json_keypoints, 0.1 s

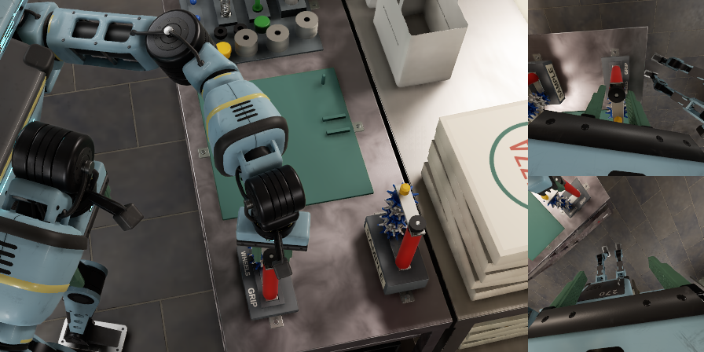R 336 -145 403, 0 0 -100, 0 -100 0, 110. L 563 -9 174, -1 1 -100, -99 -12 1, 36. Base. Camera 658 -548 1334, -10 51 -86, 98 21 0
{"right": {"points": [335.8, -145.1, 523.1, 335.9, -79.6, 403.4, 335.8, -209.6, 402.9]}, "left": {"points": [563.8, -10.1, 294.2, 534.8, -12.7, 174.5, 590.7, -5.9, 174.0]}, "base": [0.0, 0.0, 0.000]}

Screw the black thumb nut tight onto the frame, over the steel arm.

{"right": {"points": [335.8, -145.3, 523.2, 336.0, -79.8, 403.4, 335.9, -209.8, 402.9]}, "left": {"points": [563.7, -10.3, 294.7, 539.4, -25.0, 174.8, 586.1, 6.3, 174.6]}}
